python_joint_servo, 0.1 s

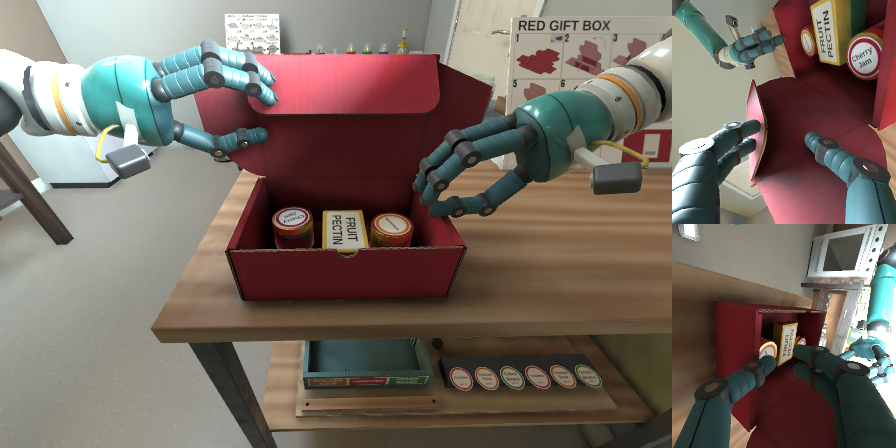R joints 52 68 -59 101 128 -45 -82, 436 -133 105, 5 82 -57, -16 57 80, 18, tips 0 -18 145, 12 18 146, -12 18 147. L joints 38 44 -31 93 -61 41 84, 517 61 174, 30 -94 -17, 42 29 -86, 50, tips 0 32 145, 12 -33 147, -12 -37 147. Torso joints 487. Base. Head -4 37. Camera 193 -6 258, 80 -6 -60, -7 -100 0
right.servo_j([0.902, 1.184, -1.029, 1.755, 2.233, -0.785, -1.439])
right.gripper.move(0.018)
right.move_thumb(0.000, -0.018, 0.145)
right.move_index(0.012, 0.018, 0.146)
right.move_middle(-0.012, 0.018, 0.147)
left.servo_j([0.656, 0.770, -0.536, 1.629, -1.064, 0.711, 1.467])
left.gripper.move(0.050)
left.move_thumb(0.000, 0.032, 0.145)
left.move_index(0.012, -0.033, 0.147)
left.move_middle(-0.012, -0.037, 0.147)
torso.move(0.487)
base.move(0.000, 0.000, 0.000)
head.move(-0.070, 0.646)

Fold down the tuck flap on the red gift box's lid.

right.servo_j([0.894, 1.175, -1.029, 1.745, 2.235, -0.787, -1.452])
right.gripper.move(0.041)
right.move_thumb(0.000, -0.040, 0.149)
right.move_index(0.012, 0.018, 0.147)
left.servo_j([0.668, 0.747, -0.548, 1.573, -1.044, 0.726, 1.481])
left.gripper.move(0.027)
left.move_thumb(0.000, 0.018, 0.142)
left.move_index(0.012, -0.025, 0.145)
left.move_middle(-0.012, -0.019, 0.144)
torso.move(0.486)
